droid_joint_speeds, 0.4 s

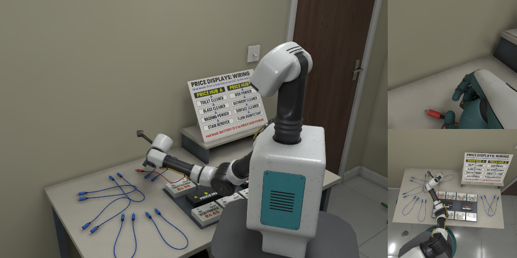R joints 31 20 67 -16 -65 94, 605 -498 49, 50 3 -86, 7 -100 0, 9, tips 18 30 106, 18 64 108, 7 44 74, -10 40 66, -21 39 59. Torso joints 351. Base. Camera -4 838 899, 25 -87 -42, -96 -29 2

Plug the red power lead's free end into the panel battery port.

[0.13, -0.08, -0.28, -0.12, 0.15, 0.05, 0.91, 0.000, 0.000, 0.000, 0.000, 0.000, 0.000, 0.000, 0.000, 0.000, 0.000, 0.000, 0.000, 0.000, 0.000, 0.000, 0.000, 0.000, 0.000, 0.000]
